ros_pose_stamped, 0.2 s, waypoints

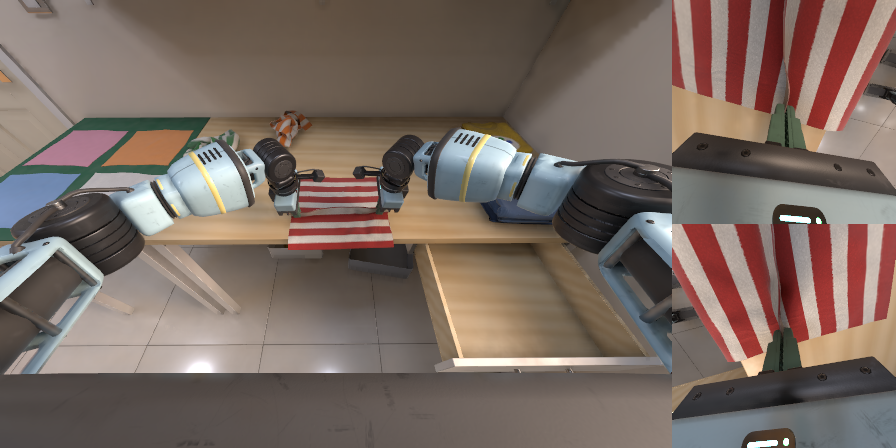R 632 -129 818, 18 8 -98, 98 1 18, 2. L 623 114 814, 17 -7 -98, -99 1 -17, 2. Base. Head 0 52. Camera 189 0 1305, 62 0 -78, 0 -100 0
right_pose: {position: {x: 0.6318, y: -0.1286, z: 0.8175}, orientation: {x: 0.699, y: 0.708, z: 0.089, w: 0.036}}
right_gripper: {position: 0.0019}
left_pose: {position: {x: 0.6228, y: 0.1145, z: 0.8142}, orientation: {x: -0.700, y: 0.708, z: -0.084, w: 0.033}}
left_gripper: {position: 0.0018}
base: {forward: 0.0000, left: 0.0000, turn_left: 0.000}
head: {pan: 0.000, tilt: 0.899}

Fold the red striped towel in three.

right_pose: {position: {x: 0.6278, y: -0.1283, z: 0.8149}, orientation: {x: 0.699, y: 0.708, z: 0.089, w: 0.036}}
right_gripper: {position: 0.0224}
left_pose: {position: {x: 0.6288, y: 0.1144, z: 0.8122}, orientation: {x: -0.700, y: 0.708, z: -0.085, w: 0.033}}
left_gripper: {position: 0.0222}
base: {forward: 0.0006, left: 0.0000, turn_left: 0.000}
